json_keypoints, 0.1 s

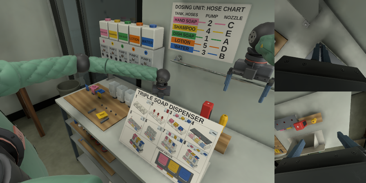R 813 -404 350, 0 0 -100, 0 -100 0, 110. L 906 24 66, 18 11 -98, 52 -85 0, 8. Base. Camera 163 -458 669, 62 58 -52, 68 -73 0
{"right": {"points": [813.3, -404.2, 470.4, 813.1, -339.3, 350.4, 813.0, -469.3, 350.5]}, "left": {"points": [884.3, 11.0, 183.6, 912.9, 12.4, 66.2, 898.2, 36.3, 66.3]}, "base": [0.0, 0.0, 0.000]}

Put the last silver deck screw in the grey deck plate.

{"right": {"points": [813.2, -404.1, 470.5, 813.0, -339.2, 350.4, 812.9, -469.2, 350.6]}, "left": {"points": [884.9, 11.1, 181.4, 911.4, 16.0, 64.0, 900.9, 33.0, 64.1]}}
